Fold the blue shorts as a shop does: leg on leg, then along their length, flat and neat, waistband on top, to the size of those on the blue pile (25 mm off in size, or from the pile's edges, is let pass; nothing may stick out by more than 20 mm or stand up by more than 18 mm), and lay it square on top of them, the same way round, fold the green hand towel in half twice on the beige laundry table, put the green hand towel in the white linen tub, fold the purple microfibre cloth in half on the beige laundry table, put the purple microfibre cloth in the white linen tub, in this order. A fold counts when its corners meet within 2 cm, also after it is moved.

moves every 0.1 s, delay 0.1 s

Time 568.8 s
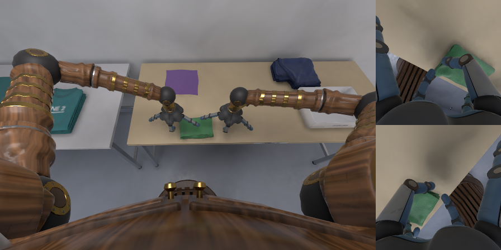C562 R558701356501600504474504404030t500475679i646500657m500525679r354500657e644593310 L480701359505600504515495599030t500525679i646500657m500475678r356500659e387580342

R497499505 L497499506 B492497500
R496499507 L496499507 B491496499
R495499509 L495499509 B490496499
R495500510 L495499510e502496502 B489496500
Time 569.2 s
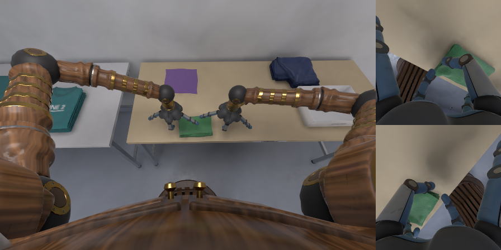C562 R557701359501600504474504404030t500475679i646500657m500525679r354500657e643594312 L479701362505600504515495599030t500525679i646500658m500475678r356500659e387579342

R494500511 L494500511 B488495500
R493499512 L494500512 B487495500
R494498513 L494499513 B486495500
R494499513 L493499513 B485495499
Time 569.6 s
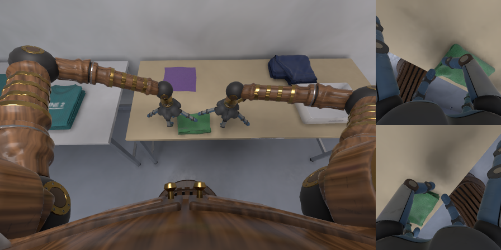C562 R554701364501600503474504404030t500475679i646500657m500525679r354500657e640594315 L477701368505600504515495599030t500525679i646500658m500475678r356500659e387578342

R493499513 L493499513 B485494499
R493499513 L493499513 B485494500
R494499513 L493499514 B485494500
R494499513 L494499513 B486494499
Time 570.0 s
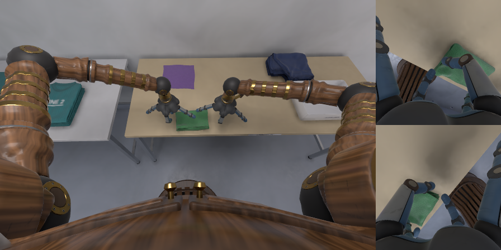C562 R552701371501600503474504404030t500475679i646500657m500525679r354500657e636594320 L474701374504600504515495599030t500525679i646500658m500475678r356500659e386577342

R494499513 L494499513 B486495499
R494499513 L494499512 B486495500
R494499511 L494499511 B487495500
R494499509 L494499510e505499503 B489495500
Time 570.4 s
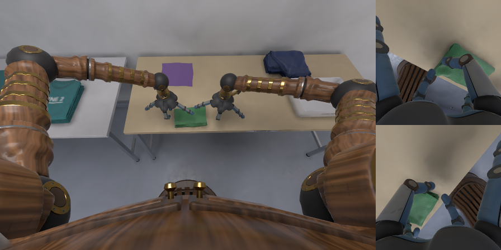C562 R549701377501600503474504404030t500475679i646500657m500525679r354500657e632595323 L472701380504600504515495599030t500525679i646500658m500475678r356500659e386577341

R495500509 L495500510 B490496500
R496499509 L496500509 B490496500
R496499507 L496499506 B492497499
R497499505 L497499504 B493498499
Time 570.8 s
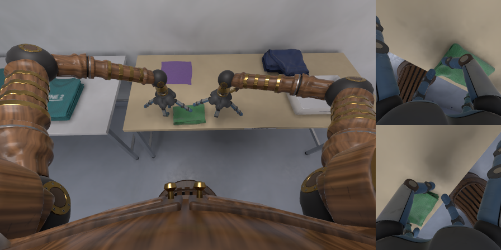C562 R548701382501600503474504404030t500475679i646500657m500525679r354500657e629595325 L470701385505600504515495599030t500525679i646500658m500475678r356500659e387577342

R497499504 L497499504 B495498500
B497499500
R499499500 L499499500
hold
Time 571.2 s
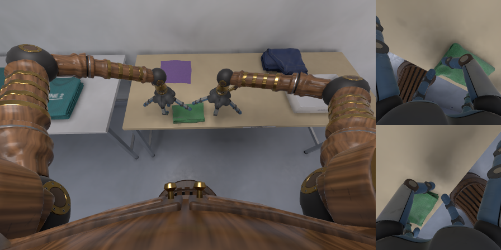C562 R547700384501600504474504404030t500475679i646500657m500525679r354500657e628595327 L469701387505600504515495599030t500525679i646500658m500475678r356500659e386577342

hold
hold
hold
R507499495502498500500t500499500m500502500 L501499499t500499500m500501500r498500498
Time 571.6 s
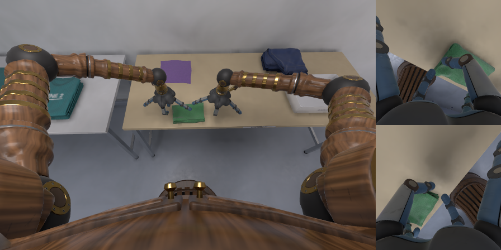C562 R547701384501600504474504404030t500475679i646500657m500525679r354500657e628595326 L469701387505600504515495599030t500525679i646500658m500475678r356500659e387577342

R514499492503496500500t500498500 L501499500500499500500m500500501r497500497
R518499490503495499500t500497500m500503500 L503499501
R519500489504494499500 L505499502499498500500t500499500m500501500r498500498
R517500489504494500500t500497500m500503500 L506500502499497500500r497500497
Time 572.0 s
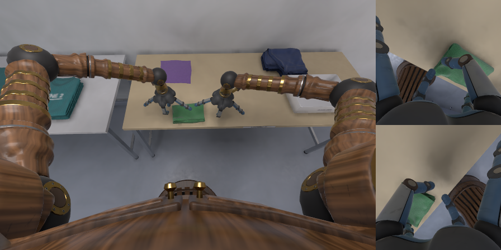C562 R552700381502600507478507403034t500473679i646500657m500527679r354500657e633594323 L470701388505600504514495599029t500524679i646500658m500475679r356500660e387577342

R515500489504494500500 L507500502499497500500
R513500488504494499500t500497500m500504500 L509500501499498501500r496500496
R510500487504494499500m500502500 L511500501500498501500m500501500
R506501486504493499500t500496500m500504500 L513500501500497501500
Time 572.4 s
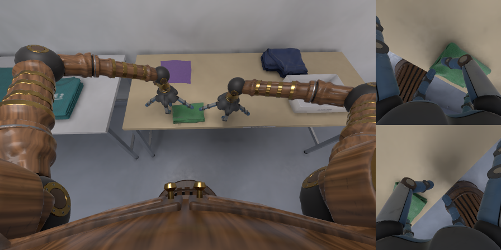C562 R559701377501599514488514402040t500470679i646500657m500530679r354500657e640592316 L473701389504600502510497599028t500523679i646500658m500476679r357500660e391578344

R503501486505493500500t500498500m500502500 L514501501499497501500
R502501486505493500500t500496500m500505500 L515502500499497500500r497500497
R502501486505494500500t500498500m500502500 L516503500500497500500t500499500m500501500e519506507
R501502485505493500500t500496500m500505500 L517503501500497501500r496500496e520504507
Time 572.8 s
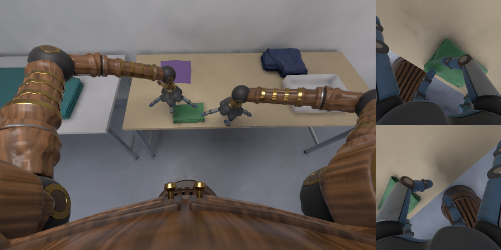C562 R561702371500598521499521402047t500466679i646500657m500533679r354500657e644591310 L480702389503600501505499600027t500523679i646500658m500477679r357500660e396581346

R501502485505493501500t500498500m500502500 L518503501500496501500e522507507
R501502485505493501500t500496500m500505500 L517504500499496501500r497500497e521508506
R501502485505493500500t500498500m500502500 L516505501499497501500t500499500m500501500e521509505
R500503485505493500500t500496500m500504500 L516505500500498500500r495500496e519509504
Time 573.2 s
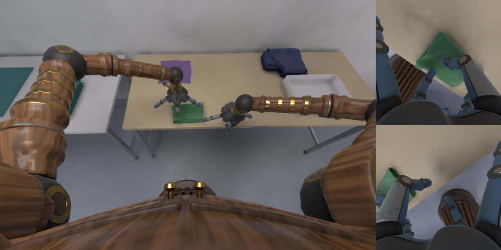C562 R561703365497596528509528405055t500462679i646500657m500537679r354500657e649592304 L487704390501600500500500600025t500523679i646500658m500478679r358500661e405582349

R500503485505493500500t500498500m500502500 L515506500500498500500e518509503
R500503485505493500500t500496500m500505500 L515507501r496500497e519510503
R500504485505493501500t500498500m500502500 L515508501e517508502
R500504485505493501500t500495500m500505500 L513509500
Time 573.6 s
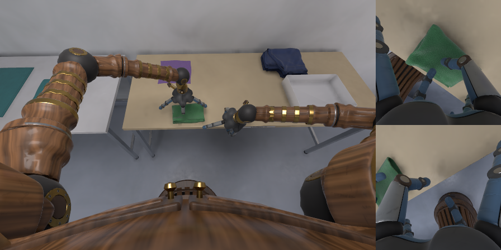C562 R561704360493593535519536409063t500458679i646500657m500541679r354500657e652593298 L495707391500600499497501600024t500522679i646500658m500478679r353500657e413586350

R499503486505494501500t500498500m500502500 L511510499
R494504486505494501500t500495500m500506500 L508510500
R491505485506494501500t500498500m500502500 L506509500
R488505486506495502500t500495500m500506500 L503509500
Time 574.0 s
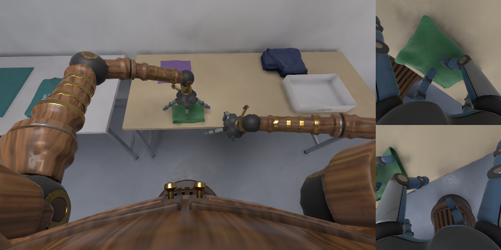C562 R560706354488590541528543414072t500454679i646500657m500546679r354500657e655596291 L500712391500600499497501600024t500522679i646500658m500478679r355500658e418589351

R486505486505495502500t500498500m500502500 L501508499
R485505487504495501500t500495500m500506500 L500507499
R484505488505495501500t500498500m500502500 L500506499
R485505488505496501500t500495500m500505500 L499504499
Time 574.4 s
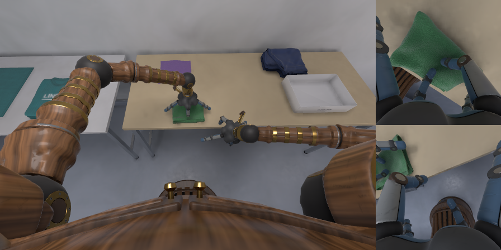C562 R554709349483587547534550420081t500449679i646500657m500550679r354500657e655602285 L501716391500600499497501600024t500522679i646500658m500478679r355500658e420592350

R486504489504496501500 L499503498
R492502493
hold
hold
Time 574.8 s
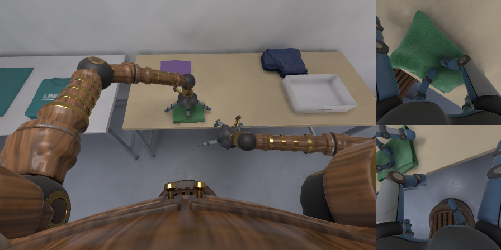C562 R549711345479584551537555425090t500445679i646500657m500555679r354500657e654607282 L501717391500600500497500600023t500521679i646500658m500479679r355500658e421593350

R499499500
Lm499499500
hold
Lt500501500
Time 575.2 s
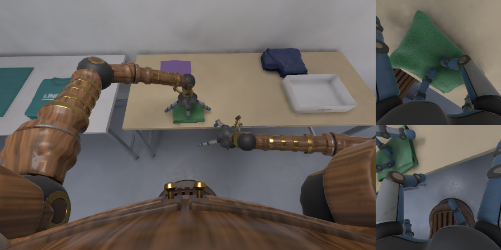C562 R549711345479584551537555425091t500445679i646500657m500555679r354500657e654607282 L501717391500600500497500600023t500521679i646500658m500479678r355500658e421593350

L500500497
L500500494
L499501492500501500500
L499501490m500498501
L500500488e500499500
